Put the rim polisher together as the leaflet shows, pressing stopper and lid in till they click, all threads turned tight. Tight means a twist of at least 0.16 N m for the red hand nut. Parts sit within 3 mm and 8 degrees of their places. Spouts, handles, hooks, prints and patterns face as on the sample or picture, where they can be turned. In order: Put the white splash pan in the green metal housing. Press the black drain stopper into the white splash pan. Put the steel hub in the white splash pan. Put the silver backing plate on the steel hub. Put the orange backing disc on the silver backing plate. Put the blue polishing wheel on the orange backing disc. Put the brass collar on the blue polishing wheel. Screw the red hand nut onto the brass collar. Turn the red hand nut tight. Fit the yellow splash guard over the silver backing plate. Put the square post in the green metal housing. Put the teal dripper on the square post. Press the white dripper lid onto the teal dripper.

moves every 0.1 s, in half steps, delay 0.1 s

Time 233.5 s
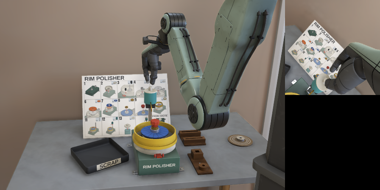C520 R506591546497600500459498591012t519535649i520578651m508552588r486548580e548591458

R500422500t500489500i499510500m500500502
R500438500t500489500i499511500
R500468500t501489500i500511500
hold
hold
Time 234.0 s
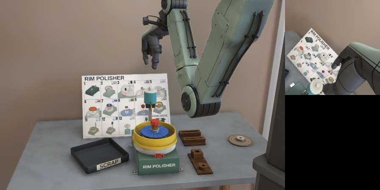C520 R506576546497600500459498591035t519519649i520593651m508552590r486548580e544586469

hold
hold
hold
hold
hold
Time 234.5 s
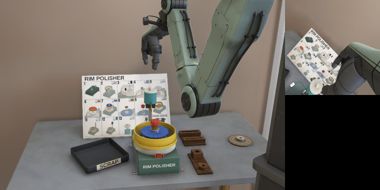C520 R506576546497600500459498591038t520517649i520596651m508552590r486548580e544586469

hold
hold
hold
hold
hold
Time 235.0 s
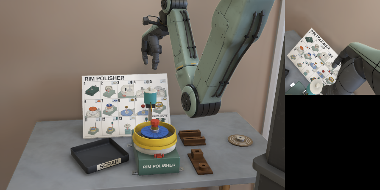C520 R506576546497600500459498591038t520517649i520596651m508552590r486548580e544586469

hold
hold
hold
hold
hold
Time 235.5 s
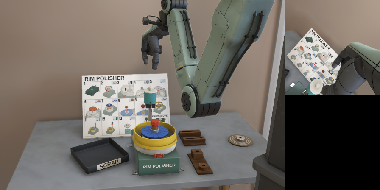C520 R506576546497600500459498591038t520517649i520596651m508552590r486548580e544586469

done
